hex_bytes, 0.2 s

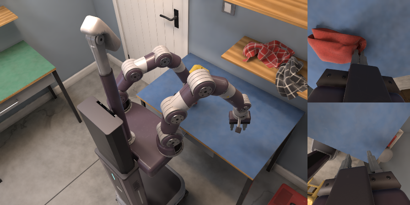R 328 1115 749, 9 99 10, 99 -8 -11, 50. L 116 1280 1065, 5 99 9, 20 7 -98, 5. Base. Camera 2066, -7 76 65, 100 9 0

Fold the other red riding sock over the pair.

80080080080080080078D7D285A81B800800800F4E800800800
